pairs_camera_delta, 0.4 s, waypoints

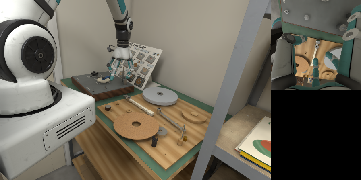R -75 -85 857, -8 91 42, 100 9 1, 72, tips 0 -51 146, 113 -37 129, 24 33 147, -24 33 147, -111 -36 131. Base. Camera 436, 8 -91 -41

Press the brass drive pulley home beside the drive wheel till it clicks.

position x=+54 y=+27 z=-56 rotation rx=-0.9 ry=+7.3 rz=+3.3 grip=-33 thumb thumb_x=+0 thumb_y=+18 thumb_z=+0 index index_x=+0 index_y=+0 index_z=+0 middle middle_x=-10 middle_y=-13 middle_z=+0 ring ring_x=+11 ring_y=-15 ring_z=+0 little little_x=-1 little_y=+0 little_z=-1
